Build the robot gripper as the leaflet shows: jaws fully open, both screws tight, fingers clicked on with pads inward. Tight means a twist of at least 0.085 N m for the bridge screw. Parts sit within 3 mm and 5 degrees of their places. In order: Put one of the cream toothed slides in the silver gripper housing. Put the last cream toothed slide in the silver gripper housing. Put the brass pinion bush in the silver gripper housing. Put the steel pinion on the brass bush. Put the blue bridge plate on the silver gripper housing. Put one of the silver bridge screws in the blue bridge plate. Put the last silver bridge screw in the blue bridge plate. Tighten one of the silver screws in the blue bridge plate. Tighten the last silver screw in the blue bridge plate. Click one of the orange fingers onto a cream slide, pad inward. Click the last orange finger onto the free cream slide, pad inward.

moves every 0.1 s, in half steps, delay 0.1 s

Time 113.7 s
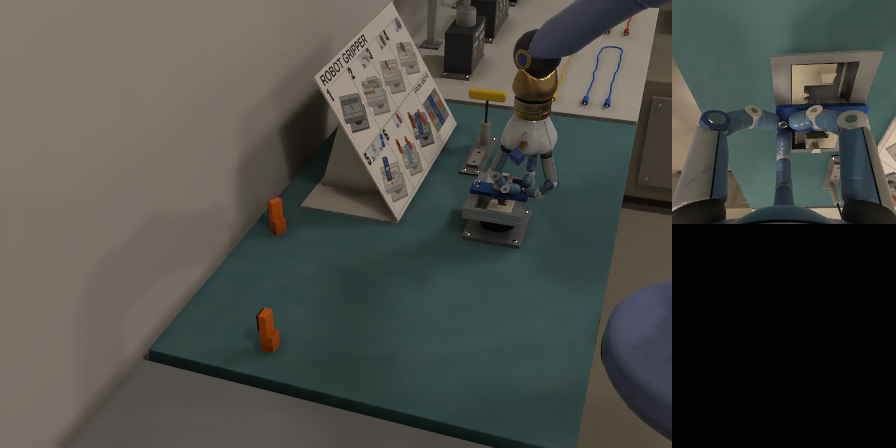C533 R575684557500600500424500565014t500485632i513508632m487508632e617574507

R500500500498384501500
R500500500499384498500
R498500501499384498500
R499500498500386500500
R500500500500384500500
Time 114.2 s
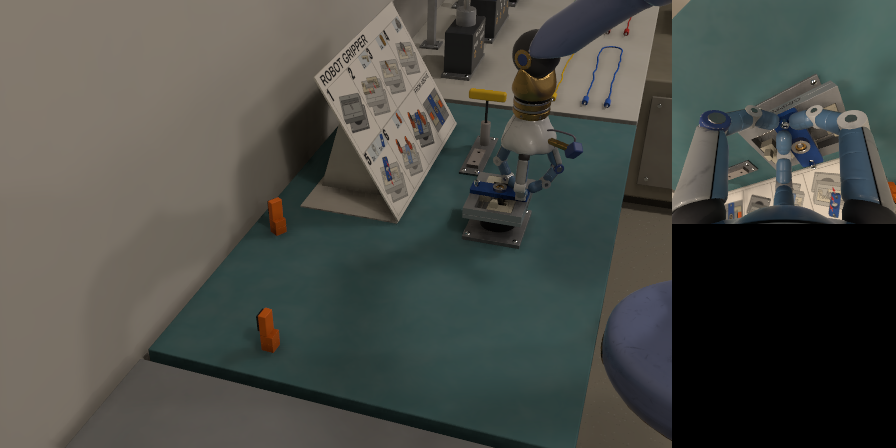C533 R574684558500600500408500461014t500485632i513508632m487508632e620575509

R500500500500384500500
R500500500499384498500m500501501
R500500500499384498500
R500500500500382500500
R499500498498384501500e519502514
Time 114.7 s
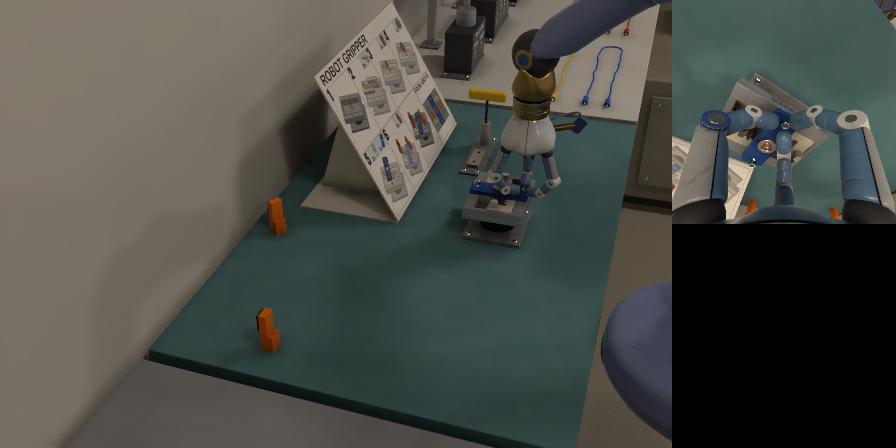C533 R574684558500600500493500400014t500485632i513508632m486508633e622575512

R502500499500384500500
R500500500500392500500
R499500498500434500500
R500498500500478500500
hold
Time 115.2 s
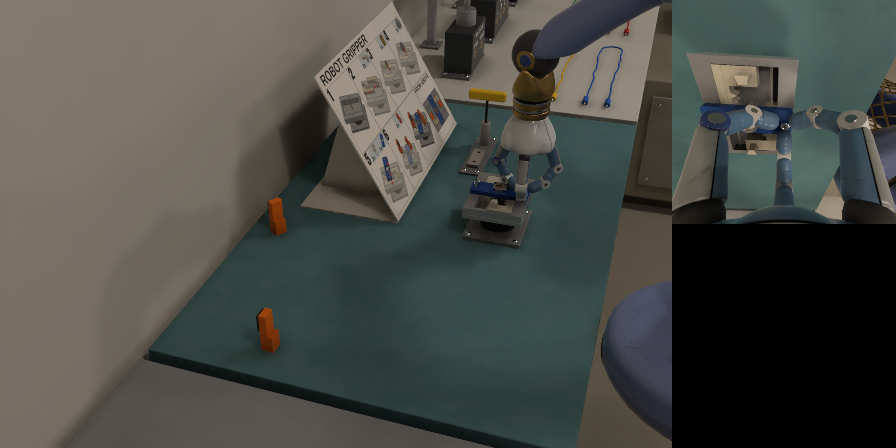C533 R574685557500600501570500428014t500485632i513508632m487508633e626576514

R500500500
Rt500503500i498499500m503498500
R500500500498504501500t500505500i496498500m505497500
R501500497498508501500i496497500
R501500497500522500500t500504500i496497500m505497499
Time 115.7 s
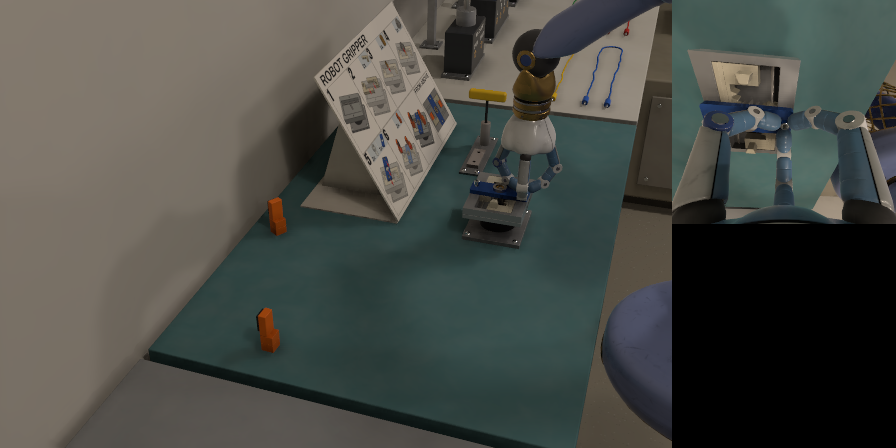C533 R575685557500600500568500427007t500489632i510506633m490506633e626576514

R500500500500542500500t500499500i496497500m501500499
R500500500500572500500t500502498i497499497m503498497
R500500500500598500500t500504496i494497494m506496495
R500500500500608500500t500507495i491496492m509494493
R500500500500610500500t500506496i492497494m508495494
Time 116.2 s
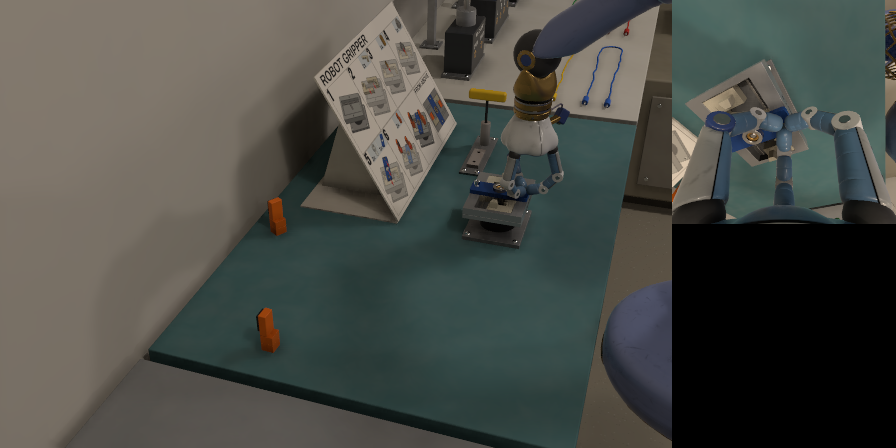C533 R575685557499600500503500400004t500490632i509504632m492505632e623575512

R500500500502610499500
R500500500502610499500
R500500500500610500500
R500500500500610500500
R500500500500608500500
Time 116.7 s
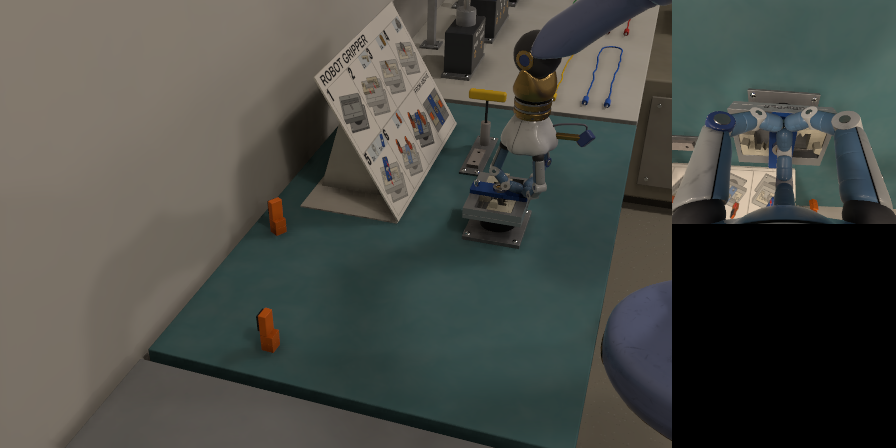C533 R575685557500600501415500447004t500490632i509505632m492506632e620574509

R500500500500610500500
R500500500500610500500
R500500500500610500500m507493494
R500500500500610500500
R500500500500610500500
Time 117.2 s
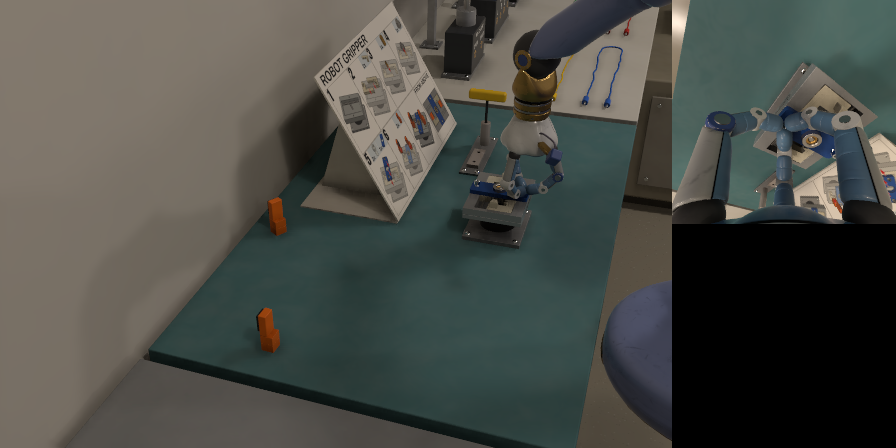C533 R575685557500600500412500547004t500490632i509505632m491505632e617574507

R500500500500610500500
R500500500500610500500e496500498
R500500500502610499500
R500500500502610499500
R500500500500610500500
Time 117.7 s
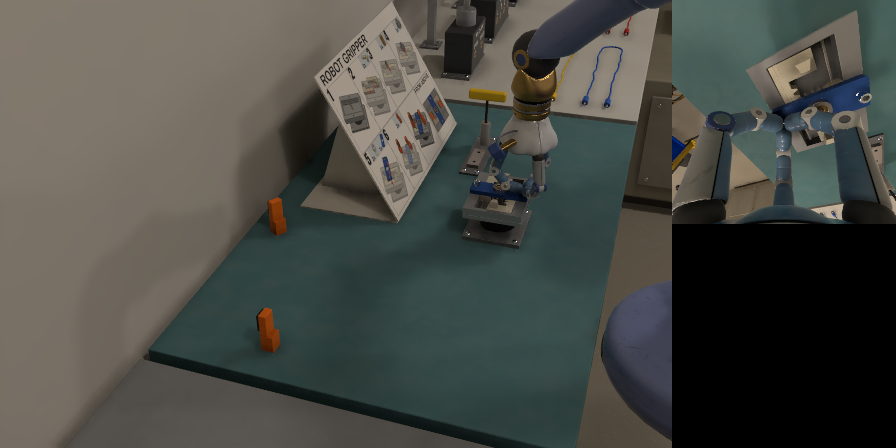C533 R574685557500600500497500600004t500490632i509505632m491505632e615574505

R500500500500610500500
R500500500500610500500
R500500500502610499500
R500500500502608499500
R500500500500610500500
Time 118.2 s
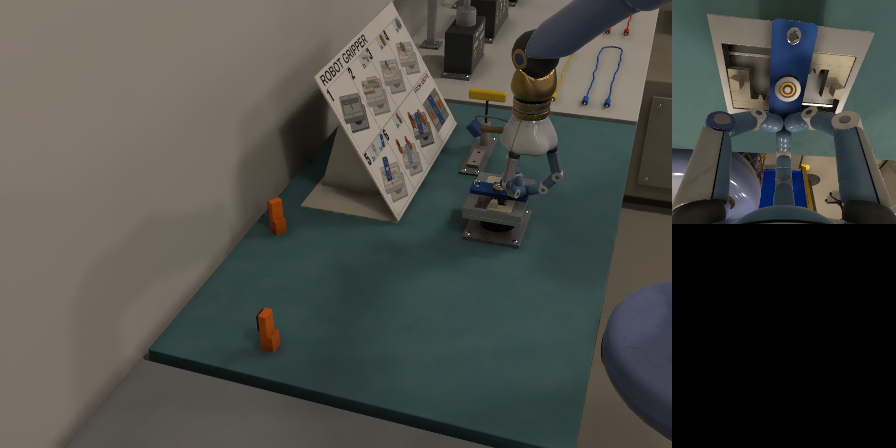C533 R574685557500600500585500553004t500490632i509505632m491505632e611575503

R500500500501610502500
R500500500502610499500
R500498500502610499500
R500498500502610499500
R501498502500610500500
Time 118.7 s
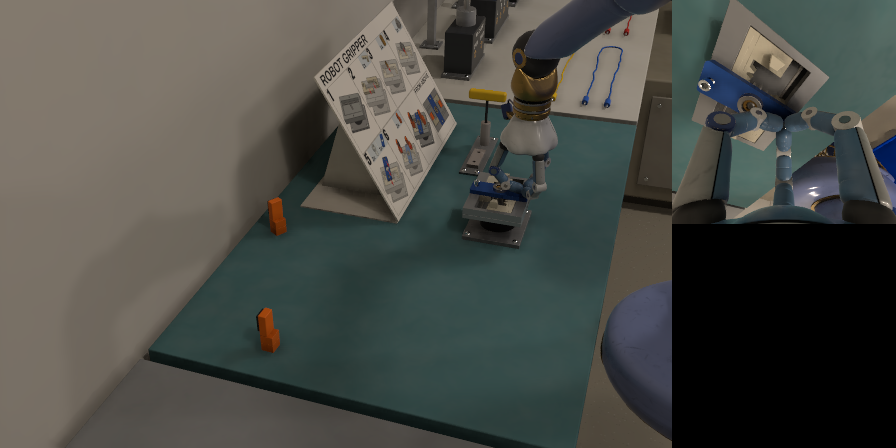C533 R574685557500600500589500454004t500490632i509505632m491505632e608575500

R501498502500602500500
R501498502502562499500
R500500500502522499500
hold
Rt500505497i494498496m507495495
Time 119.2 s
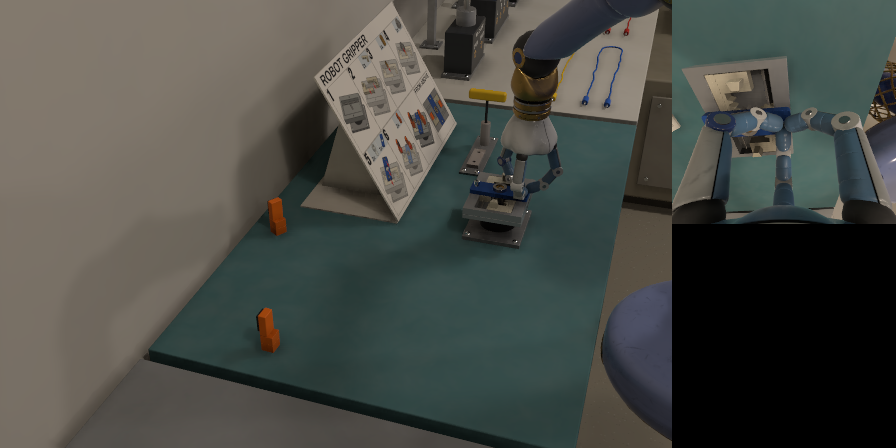C533 R574685557500600500556500417004t500490632i508505631m491504632e606576499

Rt500504497i496498497m505496496
R501500502500496500500t500501499i498499499m502499499
R501500502500486500500t500499500i501500500m499500500
R500500500500466500500t500498500i501501500m499501500
R500500500498444501500t500497500i502501500m498501500
R500500500498418501500t500497500i503502500m498501500
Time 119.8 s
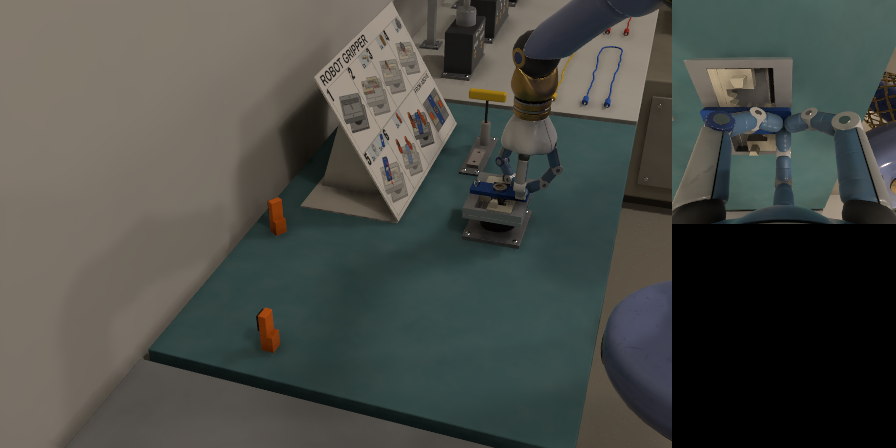C533 R574685557500600500570500429006t500489632i509505631m490505633e607575499

R500500500500400500500m498501500
R500500500500392500500
R500500500500392500500t500499500m498501499
R500500500500392500500i501500501m499501500
R500498500497392499500t500499501m499501500
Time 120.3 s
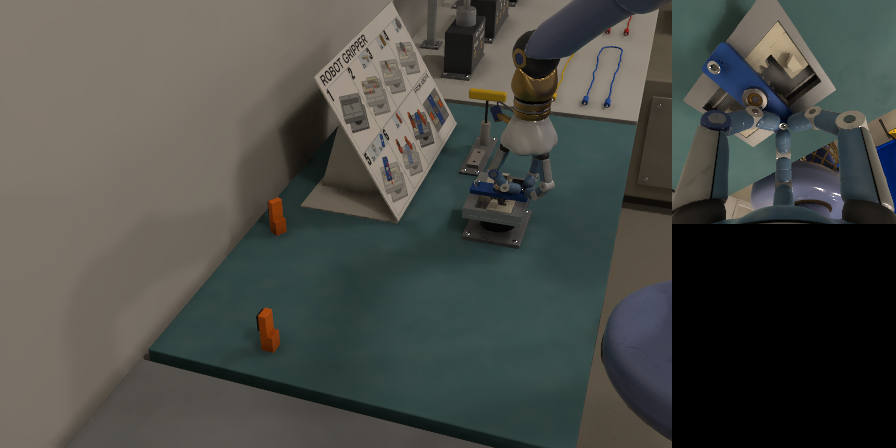C533 R575685557500600500599500517012t500486632i511507631m487506632e610575502

R500500500497392499500i501500501
R500500500498390501500
R500500500500392500500i501501500
R500500500500392500500
R500500500498392501500
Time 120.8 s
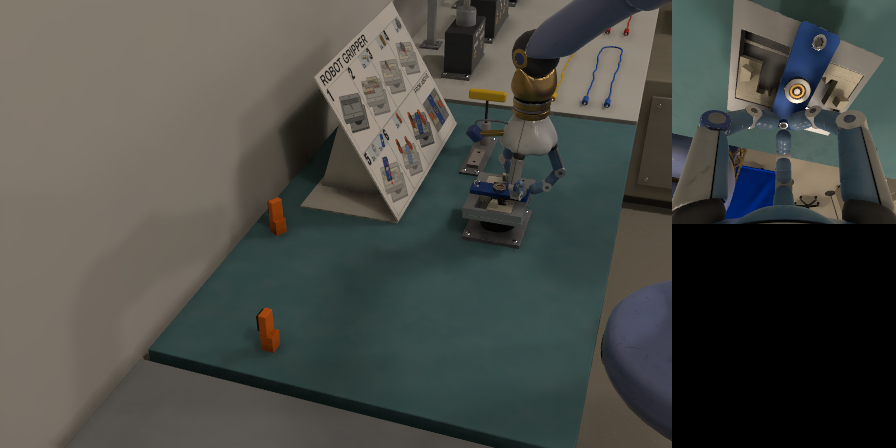C533 R574685557500600500536500593014t500485633i513507632m487507632e613575504

R500500500498390501500
R500500500500390500500
R500500500500390500500i501499501
R500500500499390498500
R500500500499392498500i501500501
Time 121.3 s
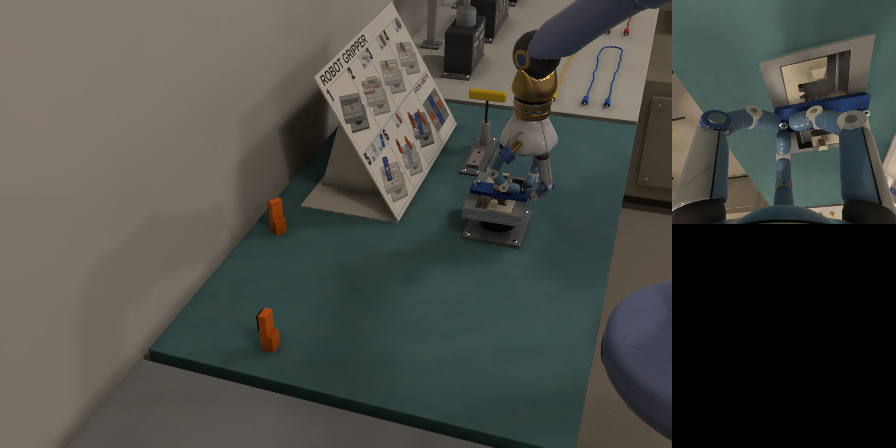C533 R575685557500600500438500579014t500485633i513508632m487507632e616574506

R500500500498392501500
R500500500498392501500
R500500500500390500500
R498500501500390500500
R500500500500390500500
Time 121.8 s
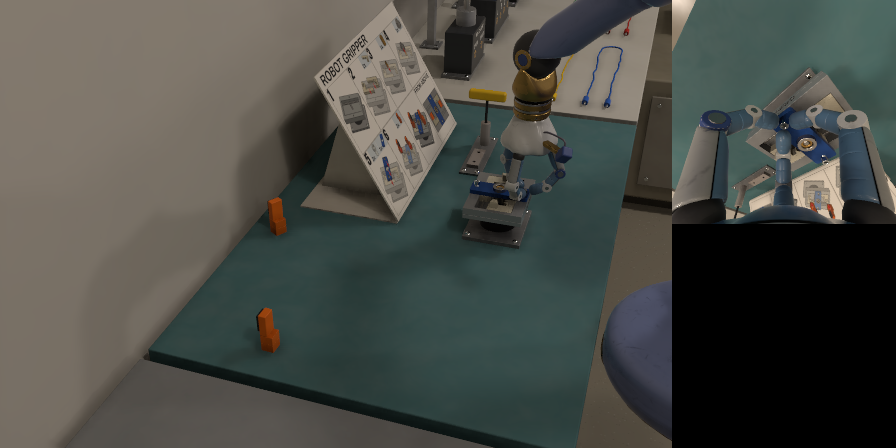C533 R574685557500600500401500487014t500485633i513508633m487507632e618574508

R500500500500400500500
R500500500500438500500m500501500
R499500498500478500500
Rm500502501
Rm500502501
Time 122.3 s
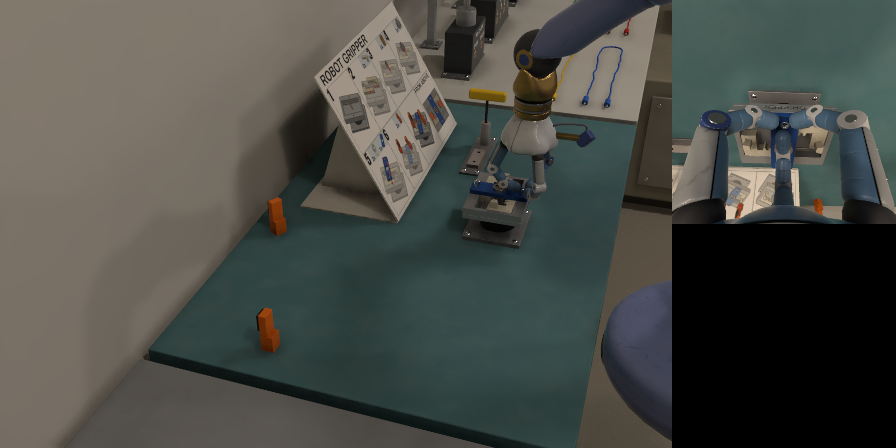C533 R575684557500600500425500434014t500485633i513508633m487507632e620574509

Rt500503500i497499500m502500501
R500502500499504498500t500505500i495497500m504498501
R500502500499506498500t500505500
R500502500499510498500t500505500i495497500m504497500
R500502500500514500500t500501499i499499499m500499499
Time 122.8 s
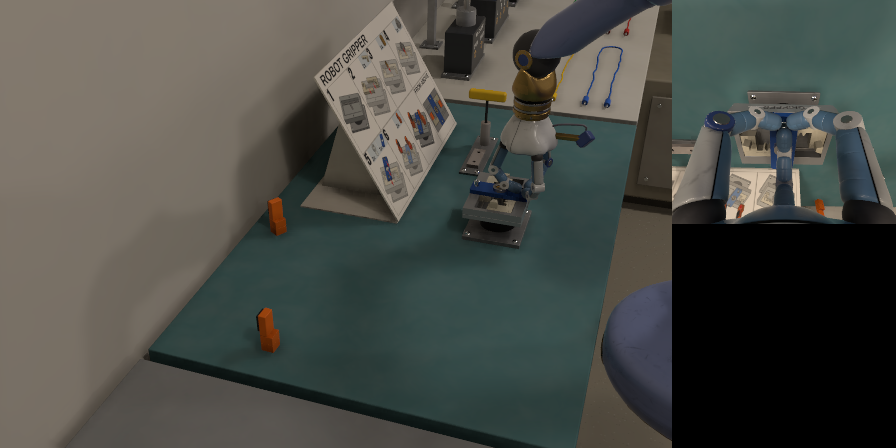C533 R575684557500600500423500436006t500489633i510506633m491506633e619575509

R500502500500520500500t500506495i491495493m508495493
R500502500500526500500t500512490i484491485m515491486
R500502500500534500500t500513491i483490485m516490486
R500502500500540500500t500512491i484491486
R500502500499546498500i483491485
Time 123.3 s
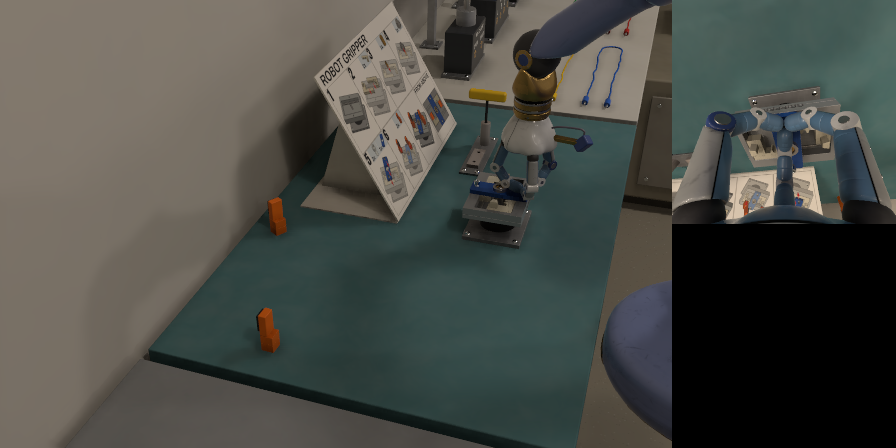C533 R575684557500600500410500457004t500490632i509505632m492506632e619574508

R500502500499556498500t500513490m516489485
R500502500500578500500i482490484
R500502500500598500500t500514489i481490483m517488484
R500500500500608500500
R500500500500612500500t500515488i480490481m518488482
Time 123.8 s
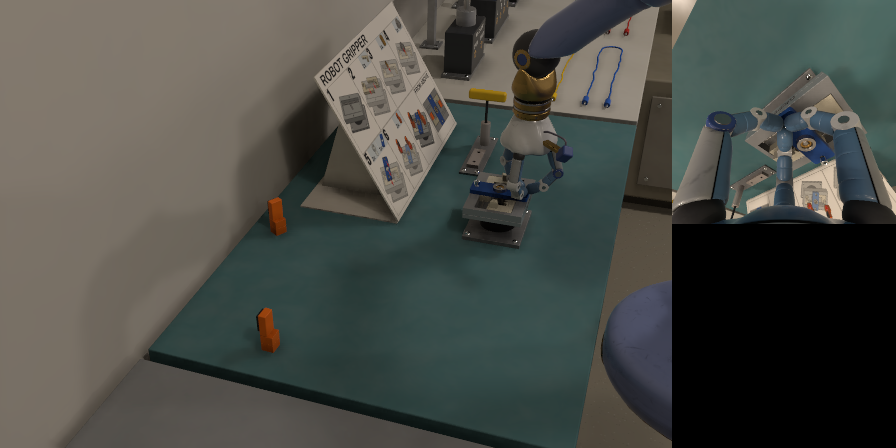C533 R574685557500600499403500526004t500490632i509504632m492506632e617575507

R502502499502612499500
R500502500502610499500
R500500500501610502500e497500495
R500500500501604502500i478492481m517485482
R500500500500564500500
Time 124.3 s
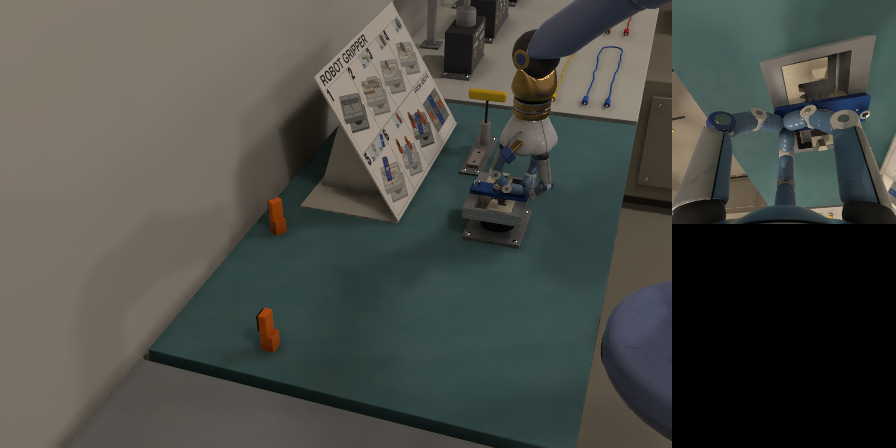C533 R575684557499600500473500596004t500490632i510503632m493508632e615574505

R500502500500522500500
R500502500500504500500
Ri477494480m516483481
R500502500499504498500
R500502500500524500500
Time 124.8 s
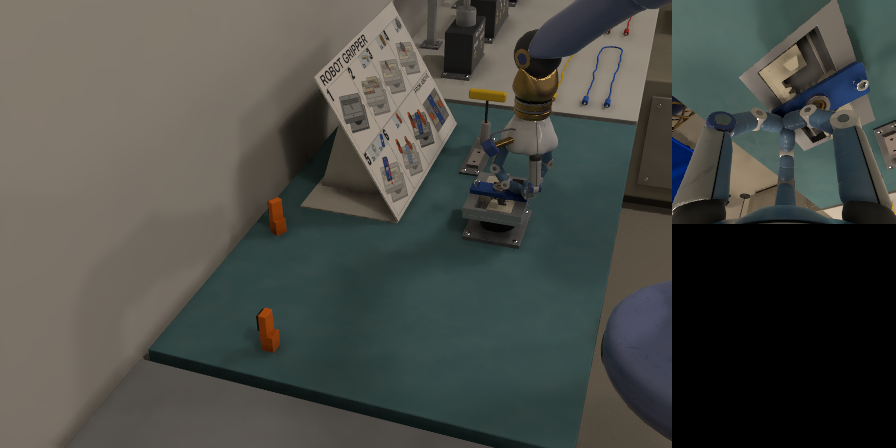C533 R574684557499600500493500600005t500490632i510502632m493508632e614574505

R500502500500542500500m515482481
R500502500500546500500
R500502500499538498500i476496480m515481481
R500502500499522498500
R500502500500508500500
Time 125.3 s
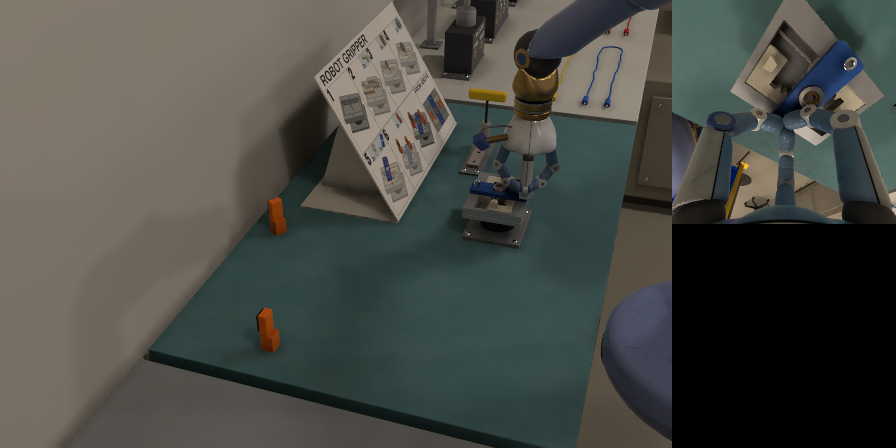C533 R574684557500600500525501597004t500490632i510503632m493508632e613575504

hold
hold
R502502499500522500500
R502502499500544500500
R502502499500546500500i476496481m515480480
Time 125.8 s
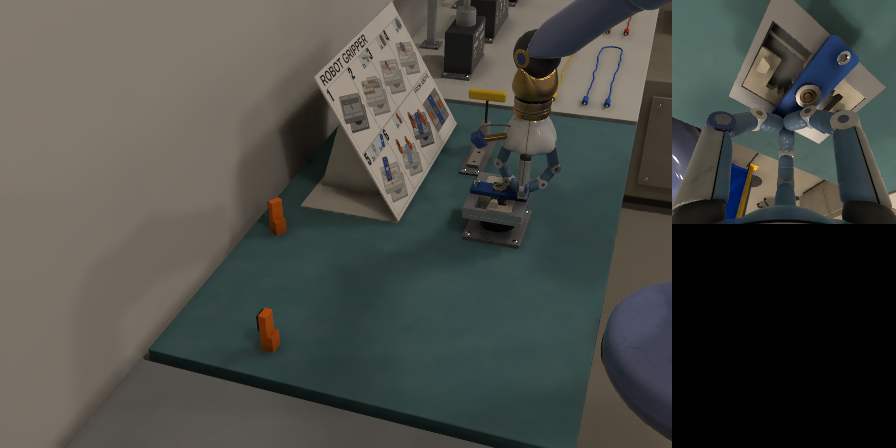C533 R574684557499600500538501592004t500490632i510503632m493508632e613575504

R500502500500538500500
R500502500499522498500
R500502500499508498500i479494482m517486482
hold
hold
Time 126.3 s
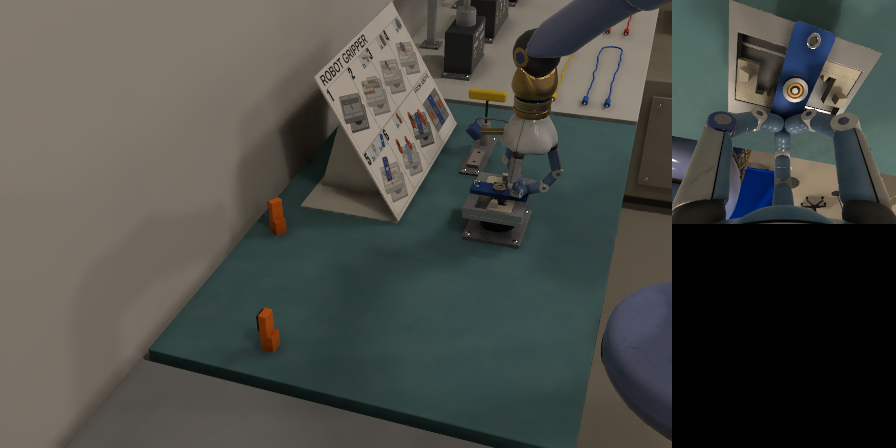C533 R574684557500600499558501581003t500491632i507506632m490503632e612575503

R502504499500522500500
R502504499500544500500i480492483
R502504499500546500500
R500504500500538500500
R500504500499524498500
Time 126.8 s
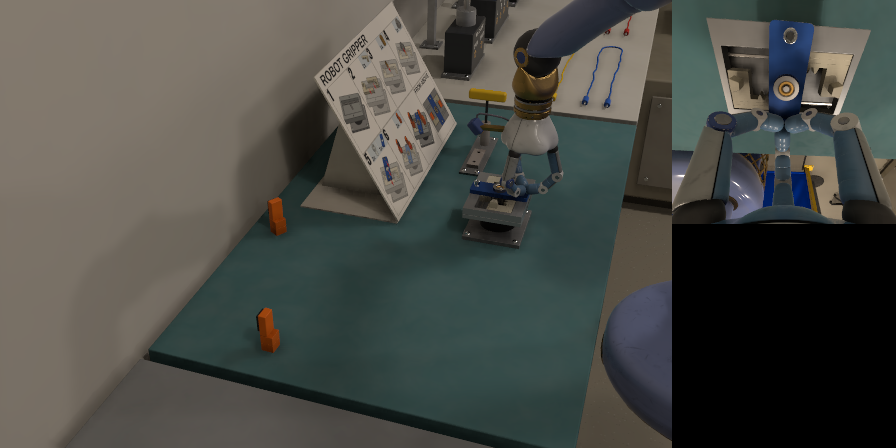C533 R574684557499600500578501562003t500490632i508506632m491504632e612575502

Rm518486481
hold
hold
R500500500
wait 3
Rt500509493i487495490m512491489
Rt500502499i497499499m502498499
Rt500499500i501500500m499500500
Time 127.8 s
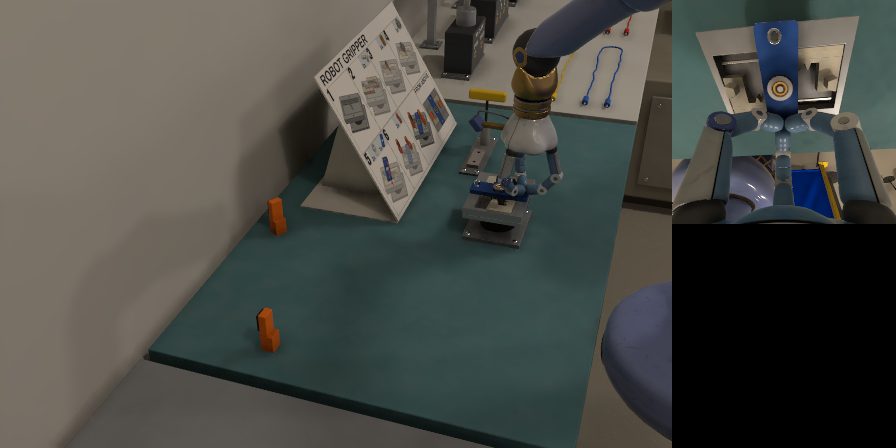C533 R574684557500600499582501557004t500490633i508506632m491504632e611575502

Rt500498500i501501500m498501500
Rt500497500i502502500
Rt500497500i503502500m497502500
Rt500496500i504502500m497502500
Rm498502500
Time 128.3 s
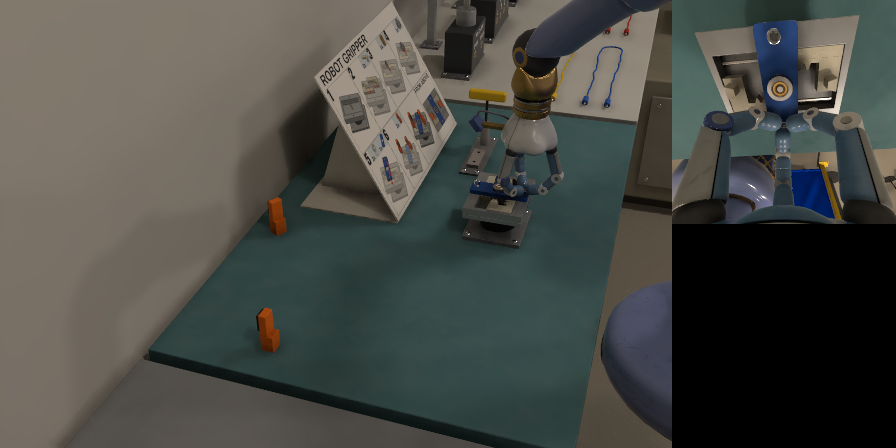C533 R574684557500600499583501556009t500487633i510507632m488505632e611575502

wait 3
Ri501499500m500501500
hold
hold
R498482501500488500500t500499500i501501500m499501500
R496464501501470502500
R492468503501434502500
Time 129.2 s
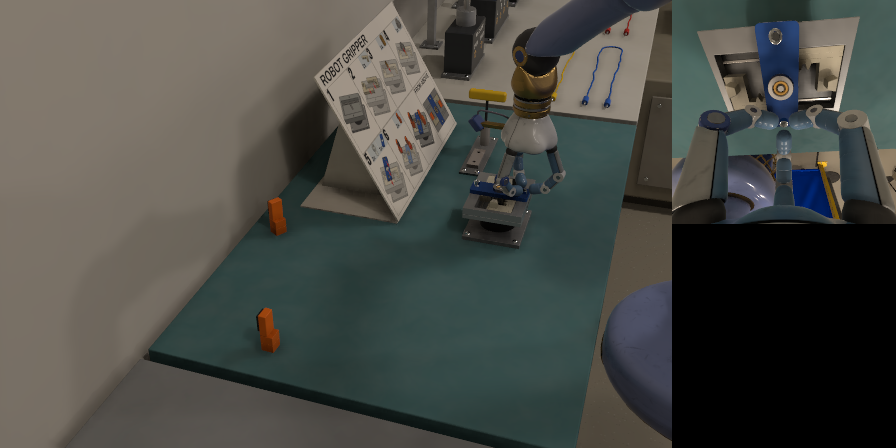C533 R574682557500600499579501562015t500484633i514508632m487508632e613574501

R487482506500402500500
R484492508500388500500
R484494505500386500500
R486496504500384500500
R484498505498384501500
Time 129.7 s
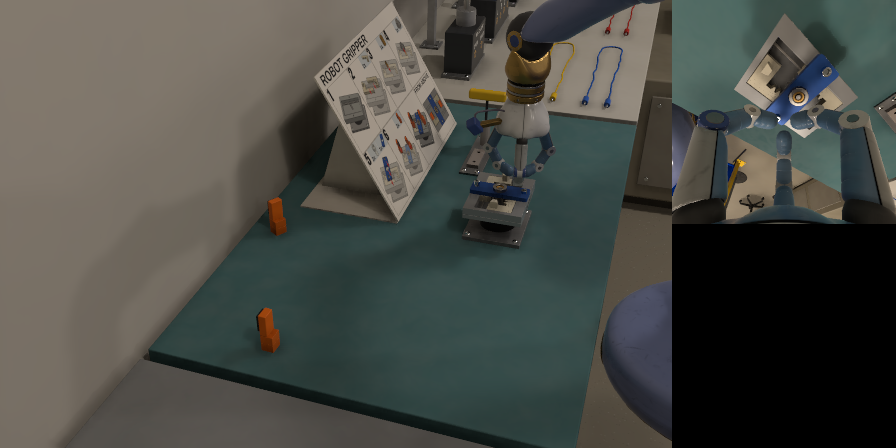C533 R571677558499600500495500600016t500483633i514508632m486508632e614574504

R484498508498386501500
R486498507500386500500
R484498505500384500500
R484500505500384500500
R484500505498384501500
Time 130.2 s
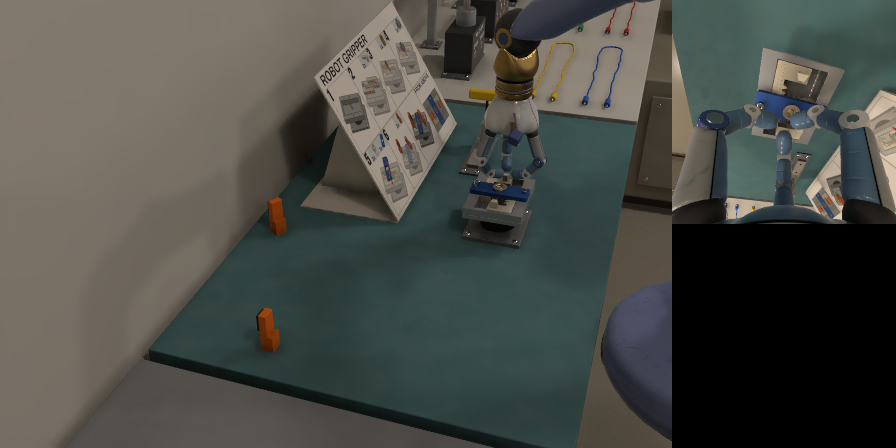C533 R566677560500600499409500541016t500483633i514508632m486508632e614576508

R484500505498384501500
R484500505500386500500
R484500505501384502500
R484500505499384503500
R484502505500384500500
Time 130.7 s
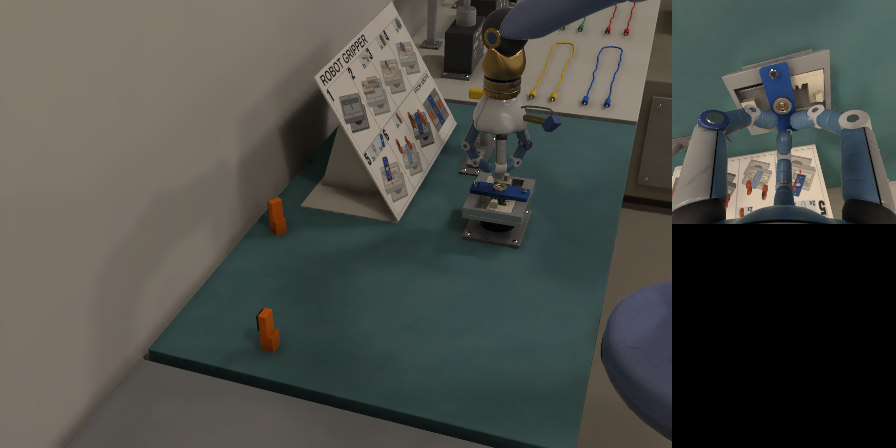C533 R562677562500600499422499438016t500483633i514508632m486508632e614578513

R484502505500384500500
R484502505500386500500
R484504505500386500500
R484506505500384500500
R484510505498386501500
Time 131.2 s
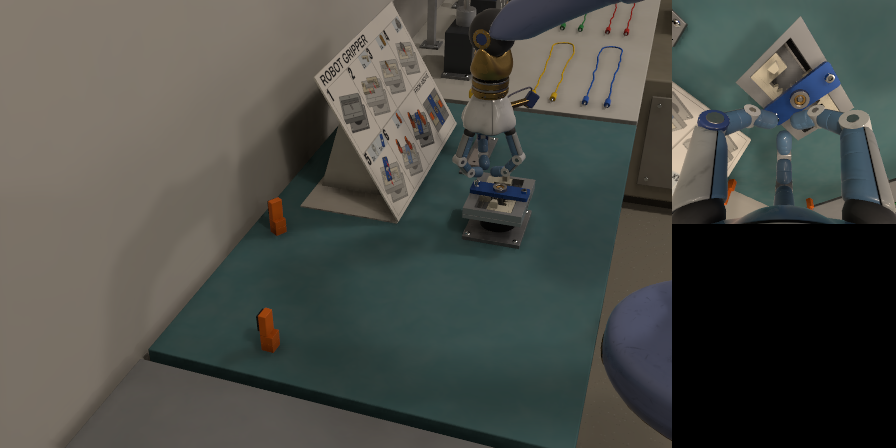C533 R558678563501600500520499402016t500483633i514508632m486508632e615580519

R486516504499392503500
R491528504501430502500
R497534502500472500500e502514525
R500522500500492500500e505510518
hold
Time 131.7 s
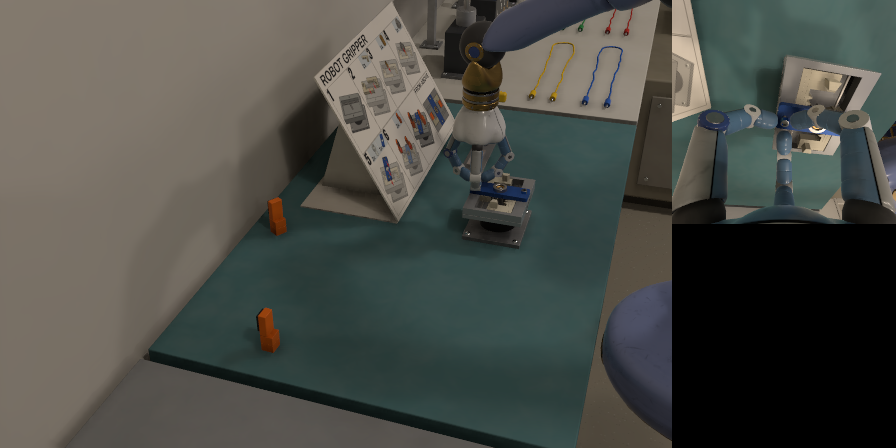C533 R555684564501600500576499435016t500483633i514508632m486508632e615584526

hold
hold
R499498498498504501500t500503500i498499500m502499500
R499498498499510503500t500505500i496497500m504498500
R499498498501524502500t500505500
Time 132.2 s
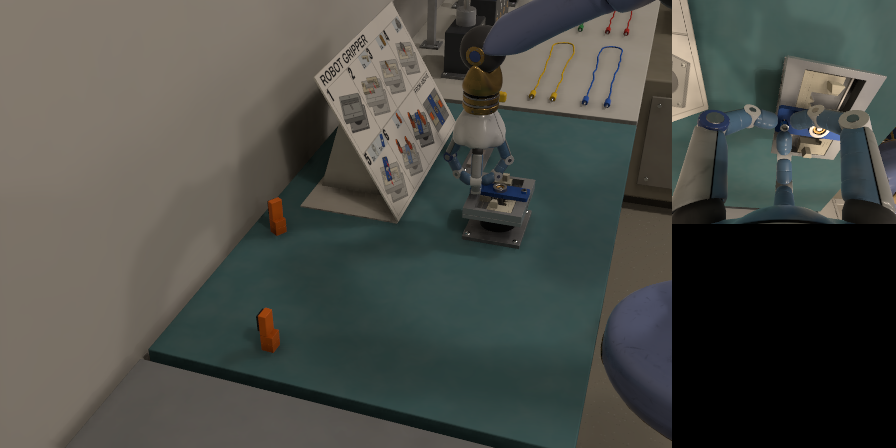C533 R555684564500600500574500433014t500485633i513508632m487508632e616584526

R502498499500542500500t500505500i496497500m504498500
R500500500500570500500t500505500i500501500m504497500
R500500500500596500500t500499500i501501500
R502500499500608500500m504497500
R502500499500610500500t500503498i496498498m502499499
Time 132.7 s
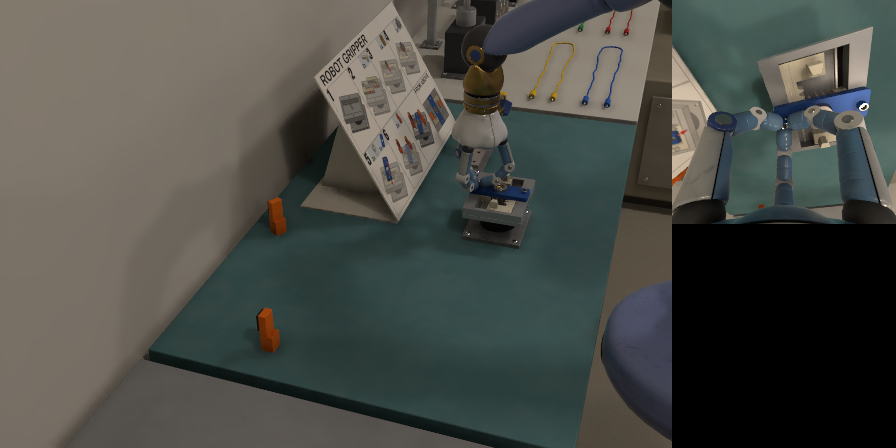C533 R555684564499600500521500402007t500488634i512507633m492505633e613582522

R502500499502610499500t500508496i493496496m504497496
R503500501501610497500t500511494i490494494m507496493
R502500499500610500500m508495493
R501500497500610500500t500508495i494496495m507495494
R501500497500610500500t500505497i494496496m506495495
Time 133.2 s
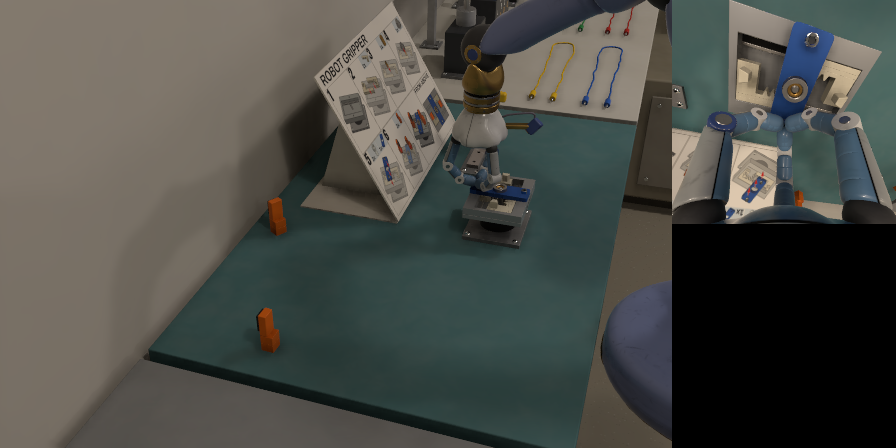C533 R555684564500600500426500433002t500491632i508505632m493505632e608582517

R501500497500610500500i494496495m507494494
R501500497500610500500
R499500498500610500500
R499500498502608499500
R499500498502610499500
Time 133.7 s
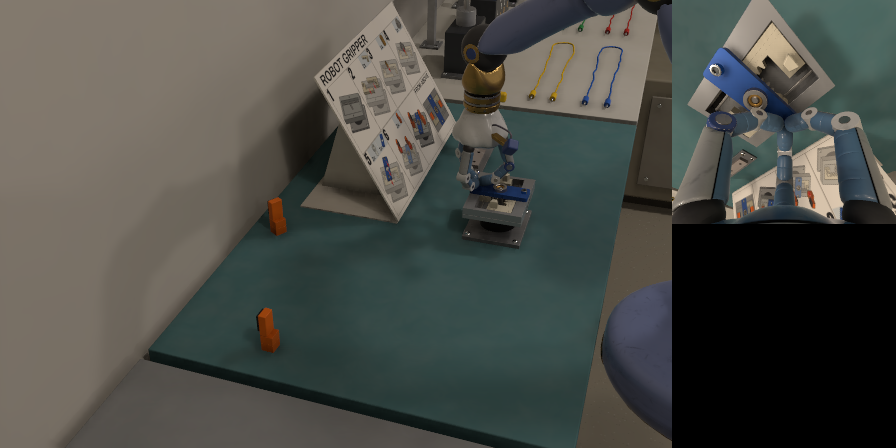C533 R555684564500600500405500531003t500490632i508505632m492506632e604581513

R499500498500610500500
R499500498501610502500
R499500498503608501500
R499500498500608500500
R499500498500610500500t500506497i493496494m507492494
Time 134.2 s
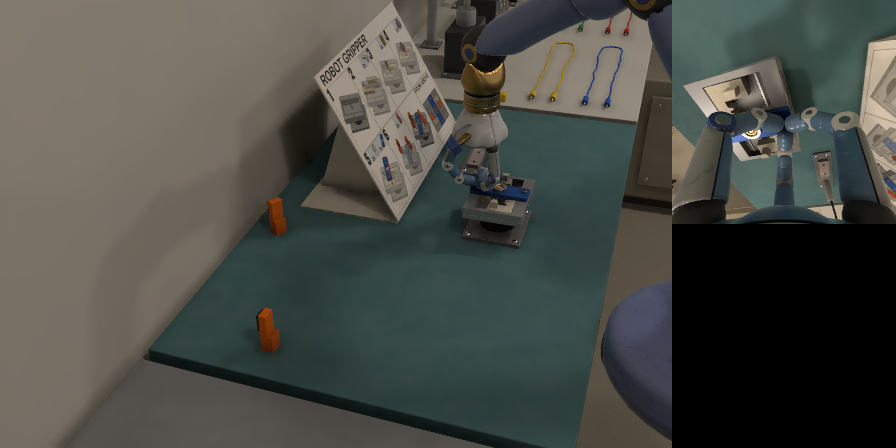C533 R555684564500600500478500598003t500491632i509505632m492506632e599582509

R499500498502610499500
R499500498502610499500
R500500500503610501500
R500500500503608501500
R500500500500610500500
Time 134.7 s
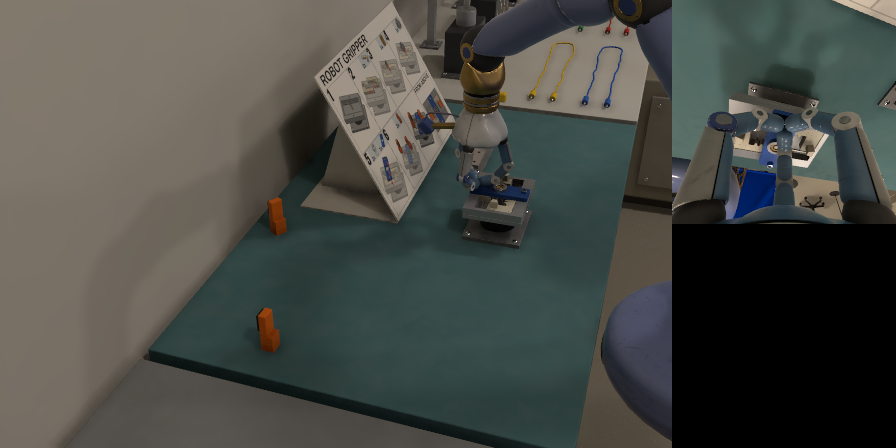C533 R555684564500600500574500568003t500491632i509505632m492505632e594583505

R500498500500610500500
R502498499502610499500
R502498499503610501500
R502498499503610501500
R502498499502610499500
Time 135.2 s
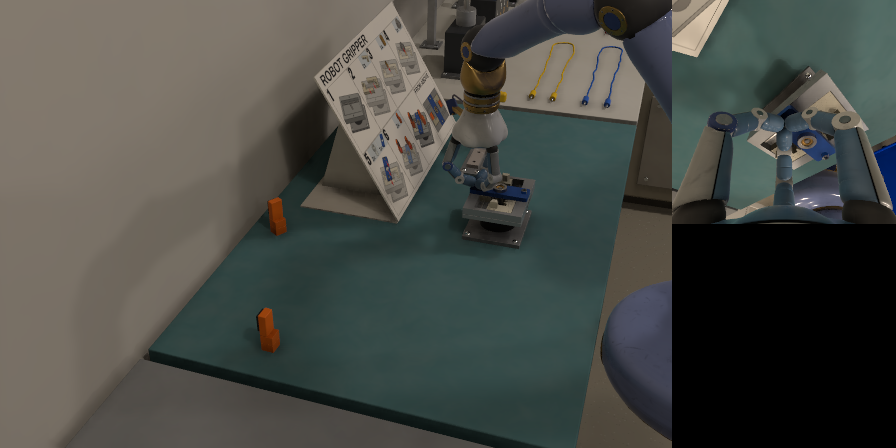C533 R555684564499600500596501471003t500491632i509505632m492505632e589585500

R502498499500602500500e481510486
R502498499500562500500
hold
R502498499502504499500t500504498i493497495m506494494
Ri494497495m505495495
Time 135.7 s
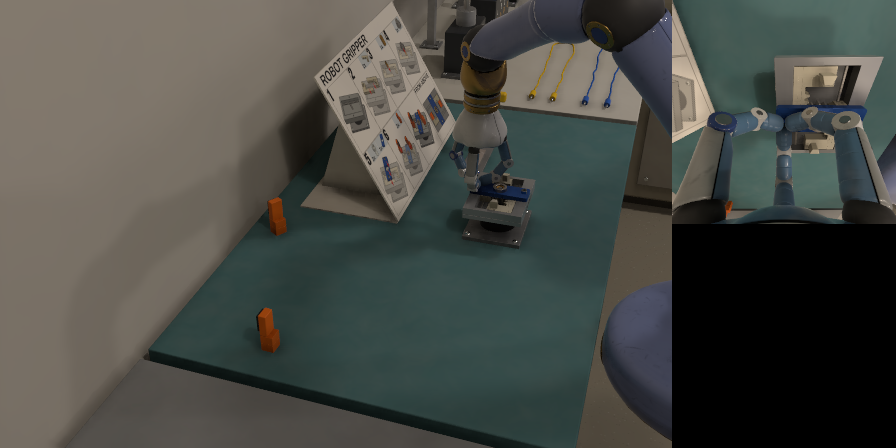C533 R555684564499600500562500422003t500490632i509505632m492504632e586587497

hold
R500500500500500500500
hold
hold
hold
